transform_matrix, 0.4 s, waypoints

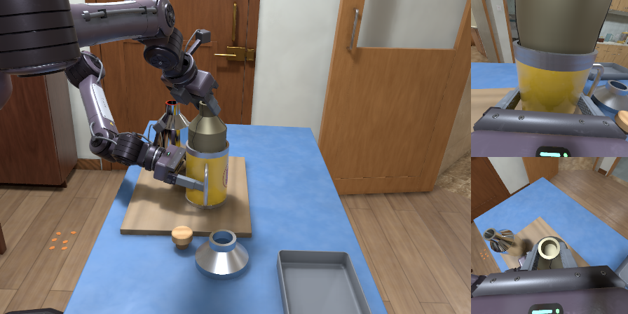R 571 -10 266, 47 45 -76, 69 -73 -1, 39. L 575 -9 84, 92 -34 -21, -34 -94 0, 102. Base. Camera 450 -925 613, 18 87 -46, 98 -18 5
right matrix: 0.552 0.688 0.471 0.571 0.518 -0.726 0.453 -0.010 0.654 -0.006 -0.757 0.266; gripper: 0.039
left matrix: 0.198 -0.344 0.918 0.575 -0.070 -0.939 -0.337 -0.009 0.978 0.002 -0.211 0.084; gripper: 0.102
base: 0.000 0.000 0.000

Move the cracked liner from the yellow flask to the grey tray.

right matrix: 0.553 0.678 0.483 0.578 0.509 -0.735 0.448 -0.023 0.659 -0.002 -0.752 0.379; gripper: 0.000
left matrix: 0.197 -0.344 0.918 0.574 -0.069 -0.939 -0.337 -0.008 0.978 0.003 -0.209 0.084; gripper: 0.092
